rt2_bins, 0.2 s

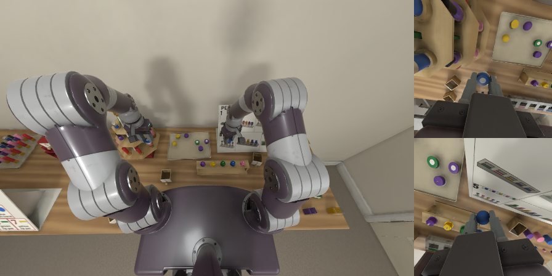R 417 -119 142, 0 1 -100, 52 -85 0, 30. L 371 290 224, -1 -1 -100, 2 -100 1, 28. Base. Head 0 57. Camera 12 1 787, 54 0 -84, 0 -100 0

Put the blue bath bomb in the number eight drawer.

0 121 92 134 128 128 128 255 128 128 128 128 128 128 254 128 128 128 128 128
